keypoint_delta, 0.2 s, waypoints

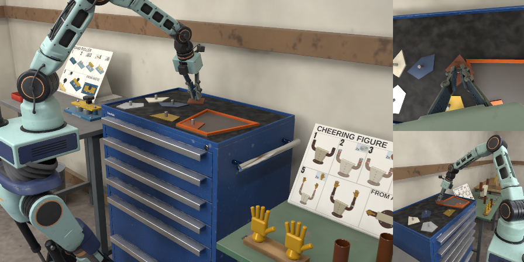R -2 420 1671, 20 91 37, 87 1 -49, 12. Base. Camera 501, 0 33 95, 100 0 0

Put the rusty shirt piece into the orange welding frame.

R490499493539502478510502479 B500500500
